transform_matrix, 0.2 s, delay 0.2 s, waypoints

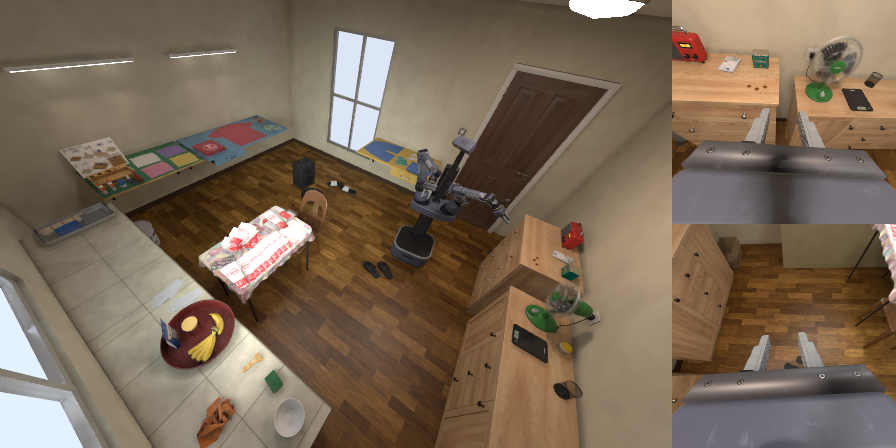R 471 -141 422, 71 0 -71, 0 -100 0, 40. L 448 494 463, 16 86 -48, 98 -18 0, 40. Base. Camera 2234 -204 1563, -65 -27 -71, -47 88 10
right matrix: 0.707 -0.002 0.707 0.471 -0.001 -1.000 -0.002 -0.141 0.707 0.001 -0.707 0.422; gripper: 0.040
left matrix: 0.090 0.983 0.160 0.448 0.467 -0.183 0.865 0.494 0.880 -0.003 -0.476 0.463; gripper: 0.040
base: 0.000 0.000 0.000

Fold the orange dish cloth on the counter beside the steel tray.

right matrix: 0.707 -0.001 0.707 0.470 -0.002 -1.000 0.000 -0.142 0.707 -0.001 -0.707 0.422
left matrix: 0.090 0.983 0.160 0.448 0.466 -0.184 0.866 0.494 0.880 -0.003 -0.474 0.463
base: 0.024 0.078 -0.042
